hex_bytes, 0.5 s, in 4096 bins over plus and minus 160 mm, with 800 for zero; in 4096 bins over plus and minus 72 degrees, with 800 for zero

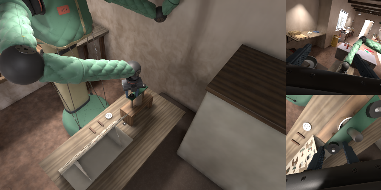R -16 834 706, -1 100 0, 95 1 30, 48. L 293 229 1036, -22 7 -97, -98 0 22, 110. Camera 1084, 5 76 65, 100 -6 0

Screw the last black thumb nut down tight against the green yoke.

8048037FE7FC802190913800800800800800800000
